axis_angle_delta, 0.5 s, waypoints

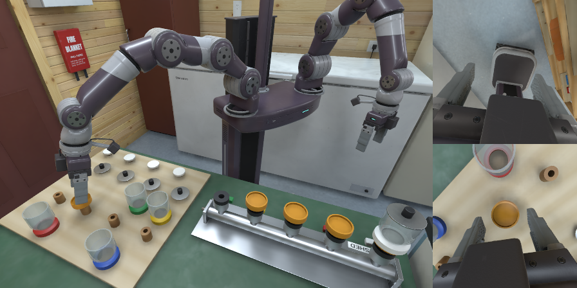R 105 -768 94, 2 -26 -97, -100 -8 0, 70. L 391 133 95, 0 0 -100, 0 -100 0, 94. Base. Camera 696 -672 537, -72 42 -54, 51 86 -2

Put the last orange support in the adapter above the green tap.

right position: 0.2 -0.7 -2.9; rotation: -0.29 -0.96 0.00 0.4
left rotation: -0.52 0.85 -0.06 0.1
base: 0.0 0.0 0.0
